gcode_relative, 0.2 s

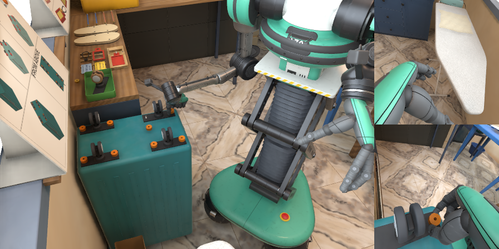R 198 -435 733, 5 -25 -97, -98 -19 0, 12, tips 12 27 124, 15 64 126, 7 44 68, -10 40 60, -22 39 55. L 484 211 1108, 59 -40 -70, -36 -91 21, 96, tips 15 12 123, 21 -106 124, 4 -106 125, -13 -107 122, -28 -104 102. Base. Camera 944 232 1568, -58 -45 -68, -60 80 -2

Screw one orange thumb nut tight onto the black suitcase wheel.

T1 G91 G1 X-0.3 Y-0.4 Z-0.4 A0.1 B0.1 C24.5 S15.2
T1 M100 (thumb) -0.1 -2.7 0.1
T1 M100 (index) 0.0 2.6 0.0
